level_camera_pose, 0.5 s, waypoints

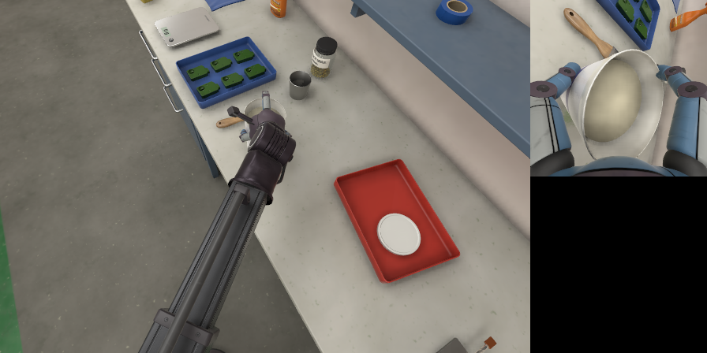R 13 594 459, -4 65 75, 85 -38 37, 111, tips 0 -67 148, 53 32 147, -57 26 147. Camera 1607, 2 90 44, 100 -2 0
R503648365496565575585462537111t500500500i500500500m500500500

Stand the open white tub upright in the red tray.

R503634364496566575585463537097t499536498i463476495m549477488
